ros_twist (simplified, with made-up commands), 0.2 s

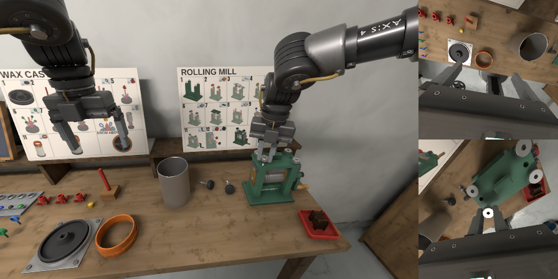R 509 -218 200, 0 0 -100, -42 -91 0, 21. L 486 227 293, 0 0 -100, 0 -100 0, 110. Base. Camera 140 -9 498, 85 -8 -52, -10 -100 0

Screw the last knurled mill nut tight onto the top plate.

right_twist: {linear: {x: 0.000, y: 0.000, z: -0.041}, angular: {x: 0.00, y: 0.00, z: 0.00}}
right_gripper: {position: 0.012}
left_twist: {linear: {x: 0.000, y: 0.000, z: 0.000}, angular: {x: 0.00, y: 0.00, z: 0.00}}
left_gripper: {position: 0.110}
cmd_vel: {linear: {x: 0.000, y: 0.000}, angular: {z: 0.00}}
